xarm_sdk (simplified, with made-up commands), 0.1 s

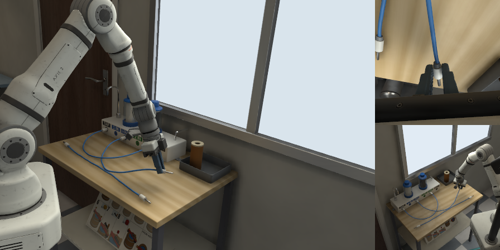R 532 148 71, 25 -21 -95, 64 76 0, 14. Camera 134 -813 616, 43 84 -33, 90 -43 8
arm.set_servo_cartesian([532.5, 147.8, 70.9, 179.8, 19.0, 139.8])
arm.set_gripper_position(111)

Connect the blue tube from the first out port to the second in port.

arm.set_servo_cartesian([522.6, 191.9, 71.5, 179.8, 19.0, 148.8])
arm.set_gripper_position(2)
